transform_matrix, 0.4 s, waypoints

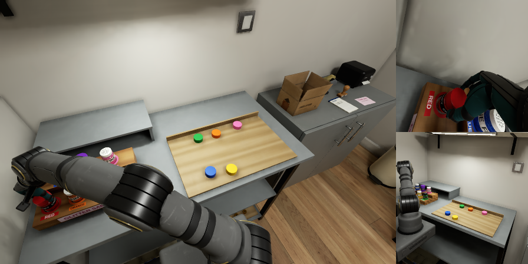R 430 482 946, 0 0 -100, 54 84 0, 34, tips 13 8 104, 13 71 105, 6 37 59. Base. Camera 15 129 1485, 65 -27 -71, -38 -93 0
matrix: -0.845 0.535 0.001 0.430 0.535 0.845 -0.002 0.482 -0.002 -0.001 -1.000 0.946; gripper: 0.034; thumb: 0.013 0.008 0.104; index: 0.013 0.071 0.105; middle: 0.006 0.037 0.059
base: 0.000 0.000 0.000

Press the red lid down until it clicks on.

matrix: -0.845 0.535 0.001 0.424 0.535 0.845 -0.002 0.473 -0.002 -0.001 -1.000 0.968; gripper: 0.035; thumb: 0.013 0.007 0.104; index: 0.013 0.072 0.105; middle: 0.006 0.036 0.063
